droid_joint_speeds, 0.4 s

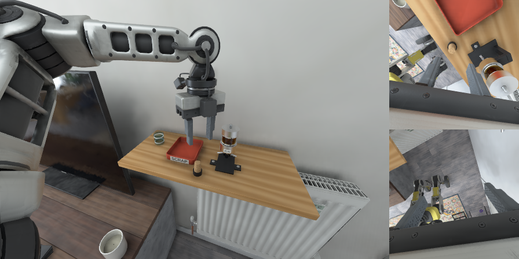R joints -4 146 18 67 142 -115 1, 341 -390 1299, 0 0 -100, 0 -100 0, 110. L joints 138 40 -118 105 -55 88 110, 396 175 1084, 0 0 -100, 82 -57 0, 50. Torso joints 369. Base. Head 28 28. Camera 120 44 1270, 78 42 -47, 47 -88 0

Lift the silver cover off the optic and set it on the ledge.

[0.00, 0.00, 0.00, 0.00, 0.00, 0.00, 0.00, 0.00, -0.06, -0.57, 0.03, -0.83, 0.22, 0.16, 0.27, 0.36, 0.000, 0.000, 0.000, 0.000, 0.00, 0.00]
